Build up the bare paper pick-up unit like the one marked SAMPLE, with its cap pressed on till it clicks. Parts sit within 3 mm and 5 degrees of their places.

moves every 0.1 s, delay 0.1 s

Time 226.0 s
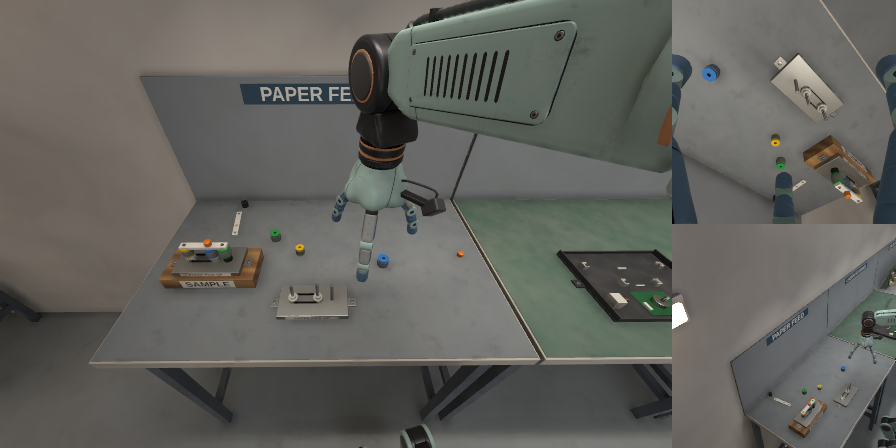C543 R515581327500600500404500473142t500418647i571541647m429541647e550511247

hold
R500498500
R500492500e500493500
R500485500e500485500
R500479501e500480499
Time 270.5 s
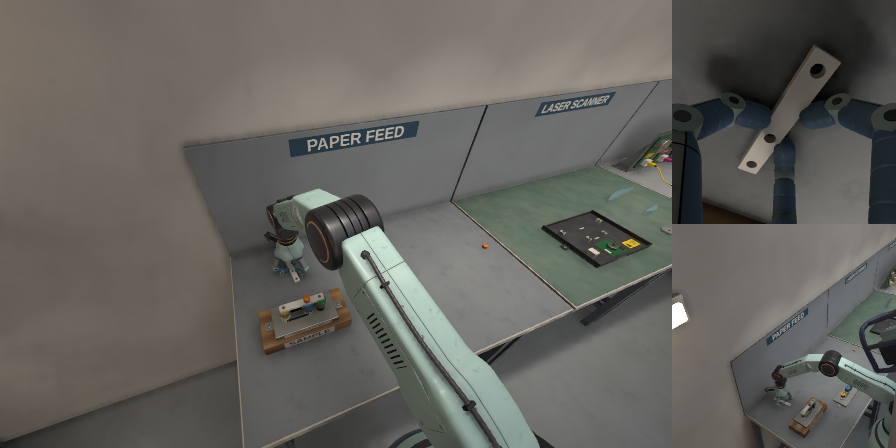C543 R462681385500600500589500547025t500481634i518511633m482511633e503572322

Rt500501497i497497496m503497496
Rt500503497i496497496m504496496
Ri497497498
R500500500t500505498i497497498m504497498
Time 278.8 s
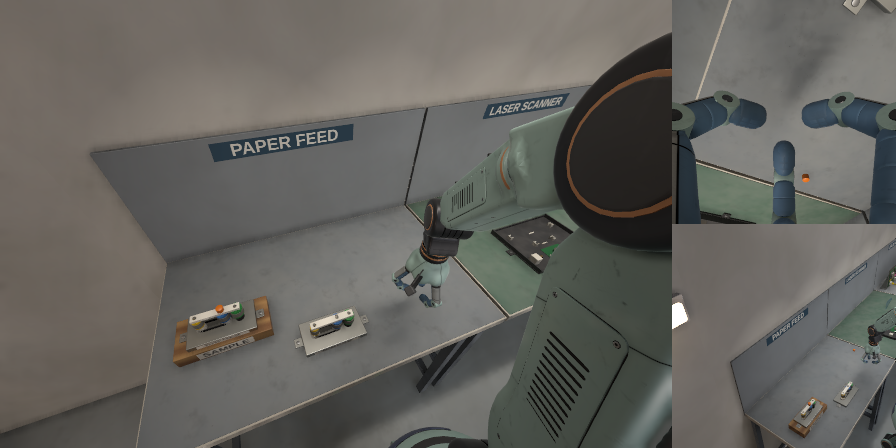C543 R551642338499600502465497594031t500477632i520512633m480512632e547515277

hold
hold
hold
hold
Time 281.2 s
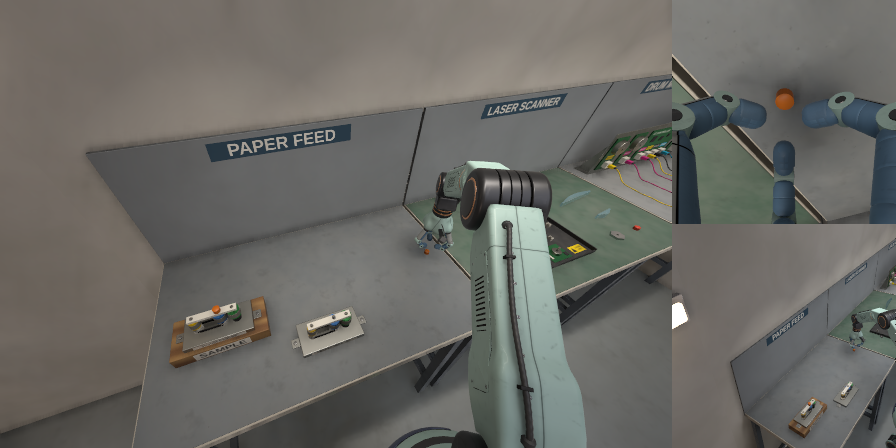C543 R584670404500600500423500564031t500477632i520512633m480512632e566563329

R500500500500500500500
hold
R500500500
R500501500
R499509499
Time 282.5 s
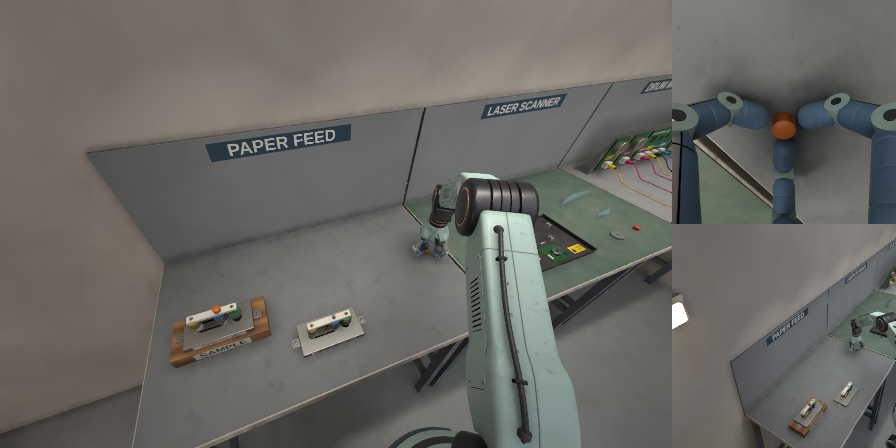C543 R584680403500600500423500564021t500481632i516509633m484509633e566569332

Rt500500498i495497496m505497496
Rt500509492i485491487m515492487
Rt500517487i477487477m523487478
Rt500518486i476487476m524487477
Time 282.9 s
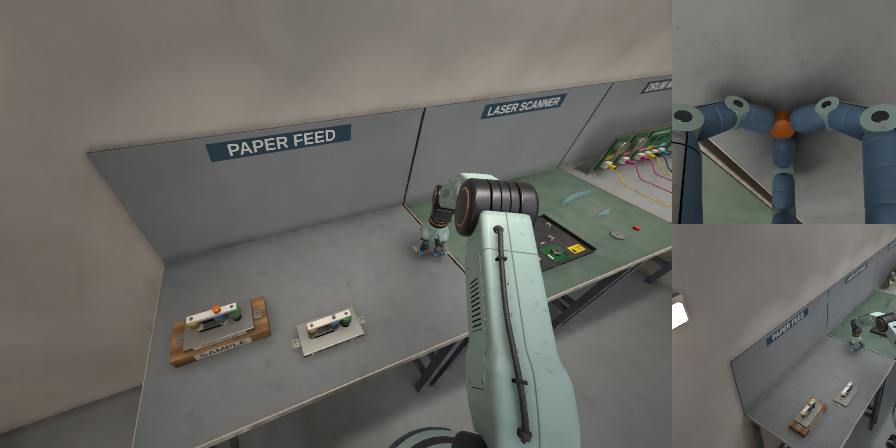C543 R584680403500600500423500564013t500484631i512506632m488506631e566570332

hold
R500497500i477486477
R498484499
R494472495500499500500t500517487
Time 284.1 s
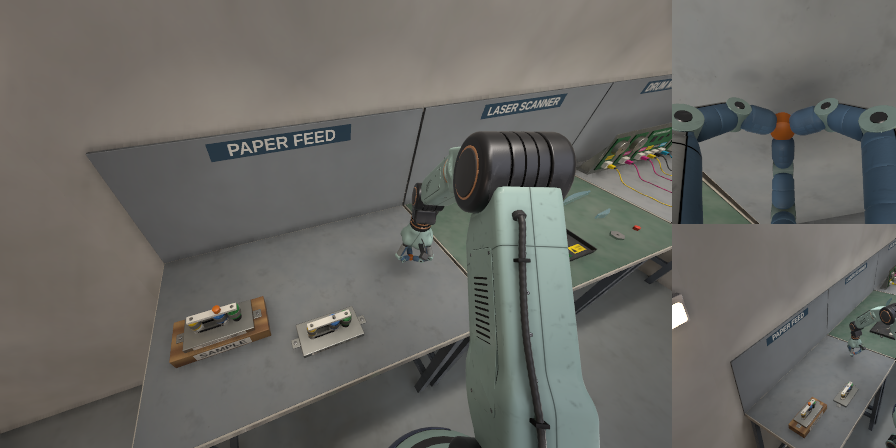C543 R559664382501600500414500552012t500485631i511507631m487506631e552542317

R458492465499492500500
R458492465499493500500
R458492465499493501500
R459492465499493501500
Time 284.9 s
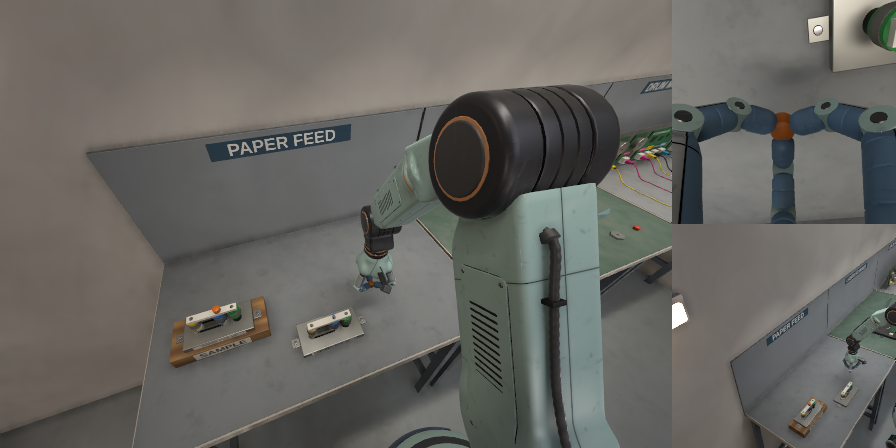C543 R523657351501600500405501532012t500485631i511507631m488506631e536526297

R459492465499492500500
R460492467499493500500
R468494473499495501500
R477496480499496501500
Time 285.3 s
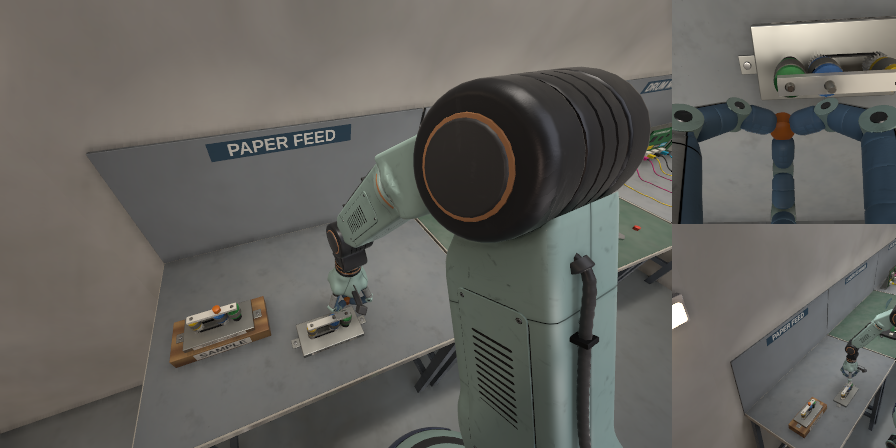C543 R505654336501600501402501521012t500485631i511507631m488506631e530522288

R488498490
hold
hold
hold
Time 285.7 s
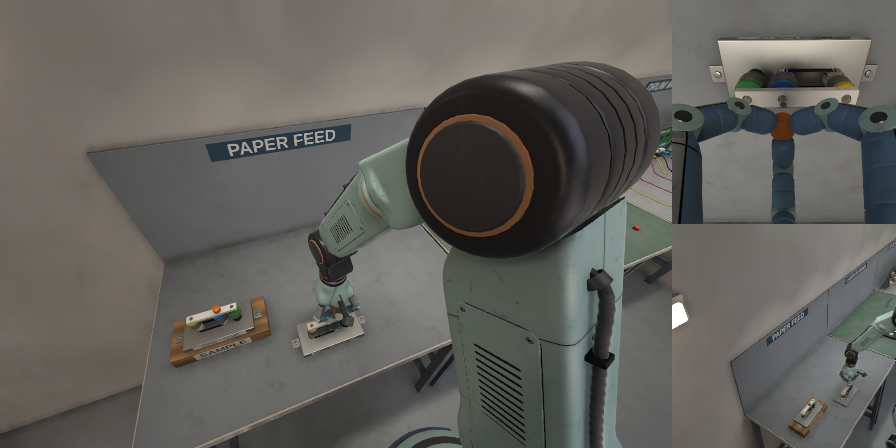C543 R499653331500600500402500518012t500485631i511507631m488506631e528521285

R500509501
R499517501
R499517501
R500512500
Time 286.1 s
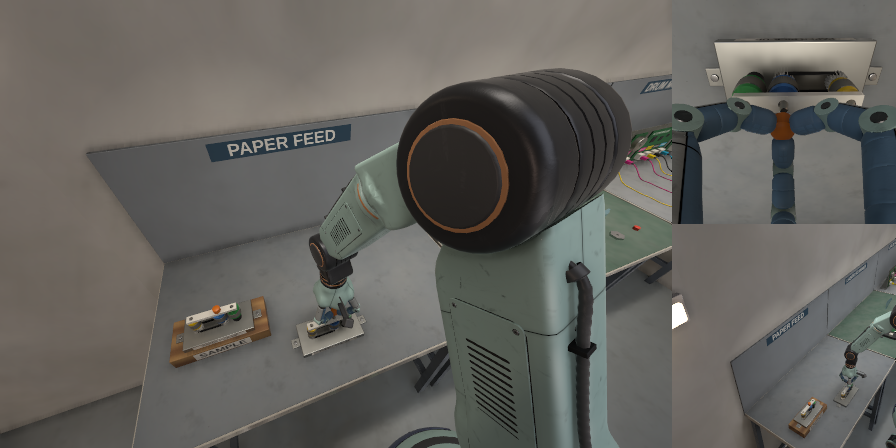C543 R498656331500600500402500518012t500485631i511507631m488506631e526523288

R500510500
R500510500i478484477
R500509500
R500509500
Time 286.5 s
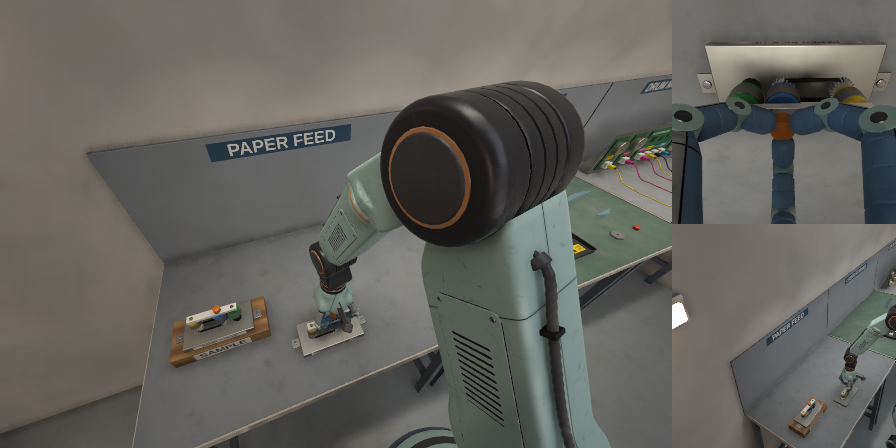C543 R498661331500600500402500518012t500485631i511507631m488506631e524525291

R500512500
R500514500i476486477
R500514500
Rm524487478
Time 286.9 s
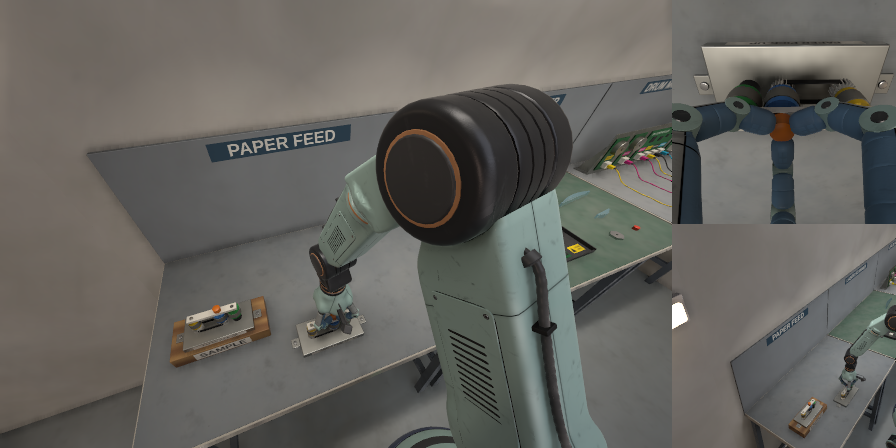C543 R498662331500600500402500518013t500484630i512507630m487506630e524526292

hold
hold
R501508501
R501502501
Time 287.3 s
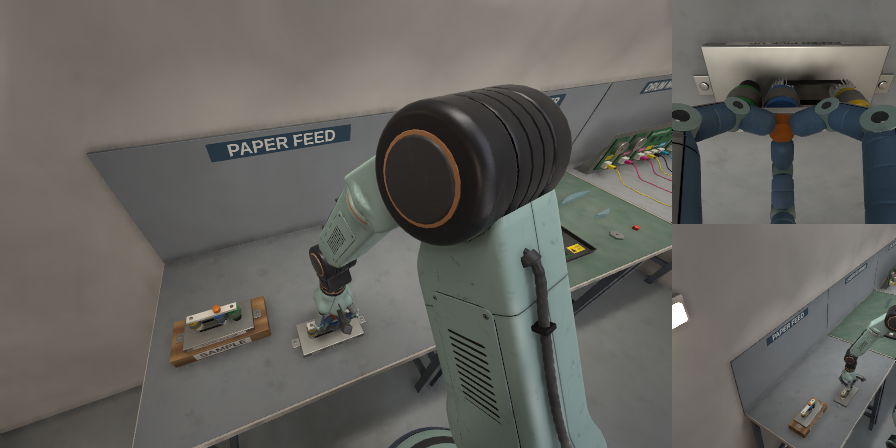C543 R498662331500600500402500518013t500484629i511507630m487506630e524526292

R500499501
R501496500
R501496500
R500496501
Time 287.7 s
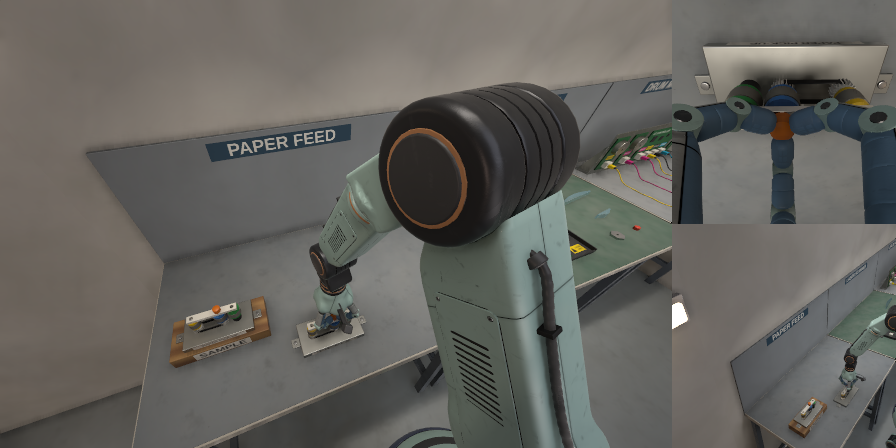C543 R498662330500600500402500518012t500485631i511507632m487506631e525525291

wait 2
R500498501t500509493i487492489m514493489
Rt500500499i499500500m501500500
Rt500498500i502501500m498501500
R500498500t500496500i503502500m496502500
R500498500t500491501i509505499m491505500
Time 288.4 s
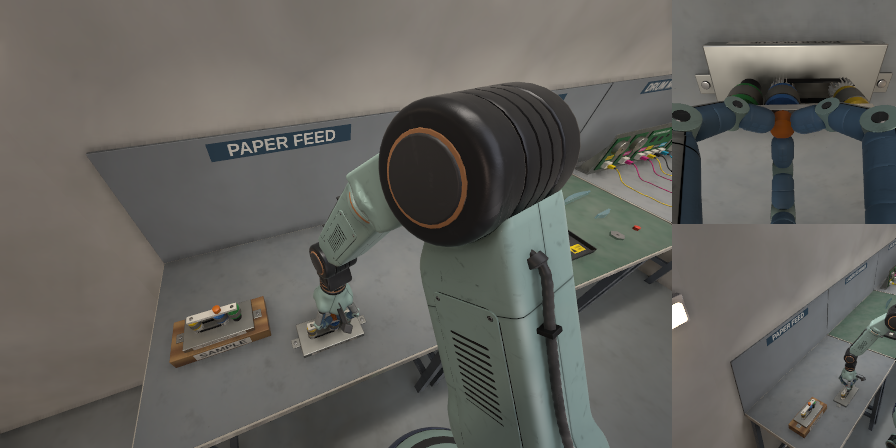C543 R498661331500600500402500518015t500483632i513508633m487506632e524525291

R501497500t500491500i510505499m492505500
R501487500t500495500i507503500
R500476499i502501501
R501468496t500501501i500500501m500501501
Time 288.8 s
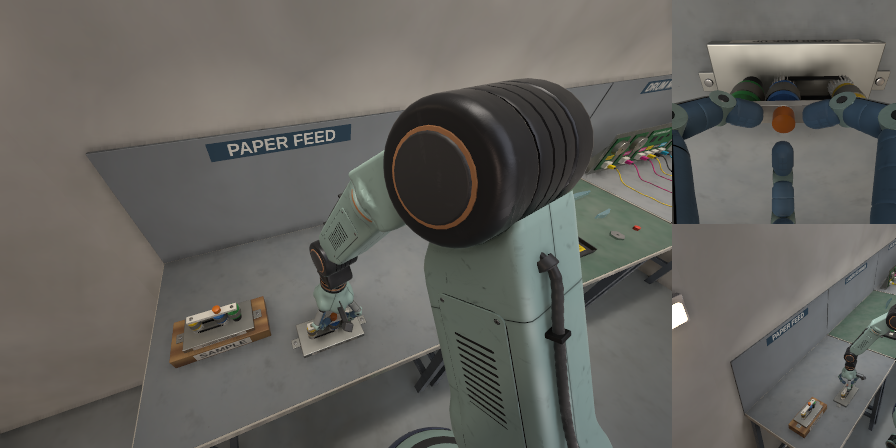C543 R498658331500600500402500518034t500474632i522512632m479511632e526524289

R503463494t500495501i504503501m496504501
R507461489t500491505i511507507m489507507
R509462486t500490506
R508470487i507504505m493504505
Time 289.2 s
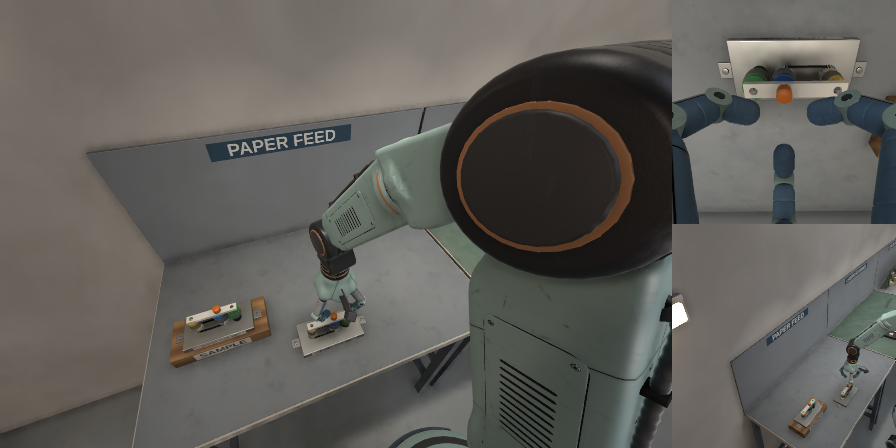C543 R500643328500600500402500518044t500470634i526515635m474515635e533517277

R505480491
R502490496
hold
hold
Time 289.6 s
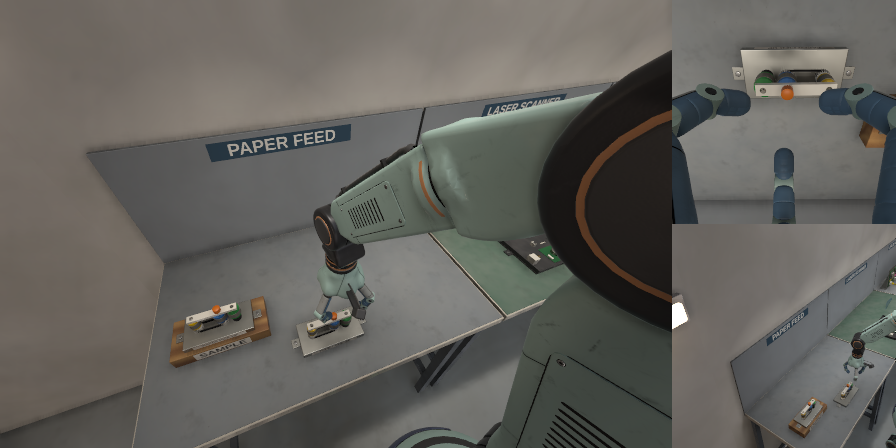C543 R502633324500600500402500518059t500464639i533519640m467519639e538513268

hold
Rt500498501
hold
Rt500499501
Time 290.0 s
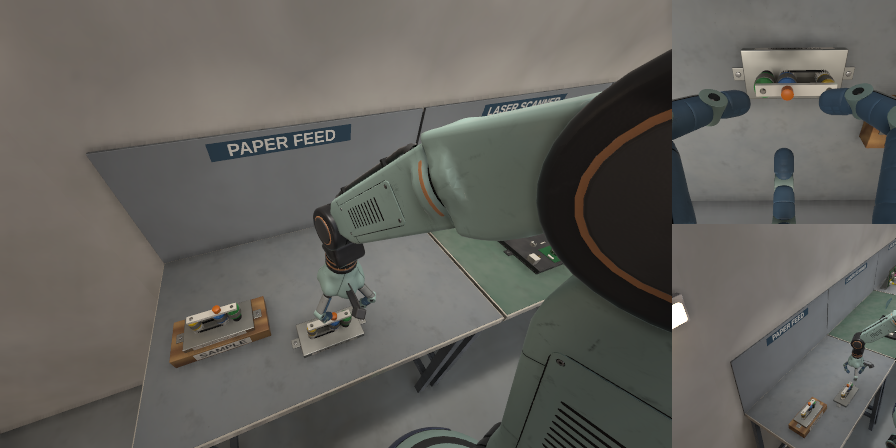C543 R502633324500600500402500518059t500463639i533519640m467519640e538513268

hold
hold
hold
hold
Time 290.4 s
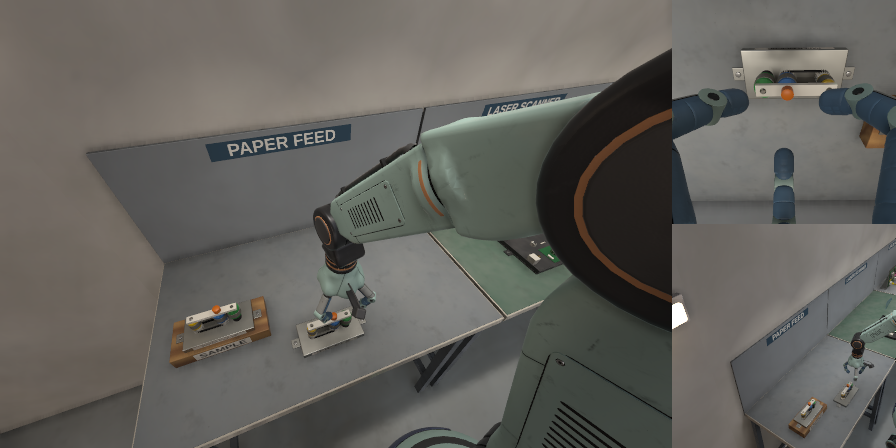C543 R502633324500600500402500518060t500462640i533519640m467519640e538513268

hold
hold
hold
hold
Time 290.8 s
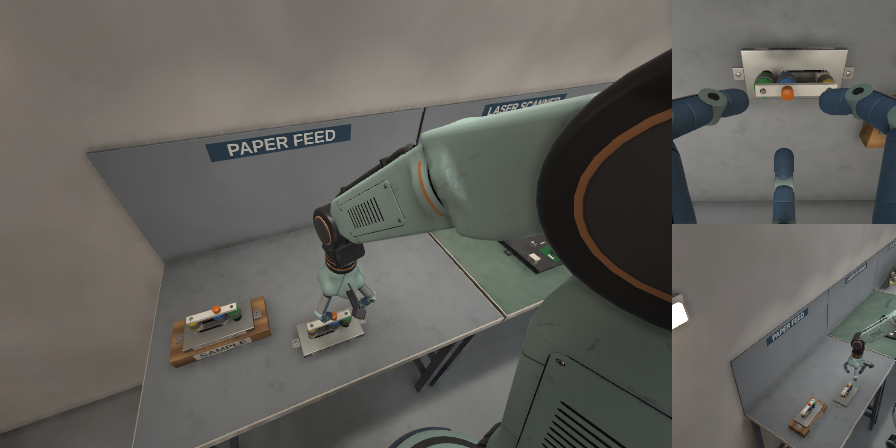C543 R502633324500600500402500518060t500462640i533519640m467519640e538513268

done
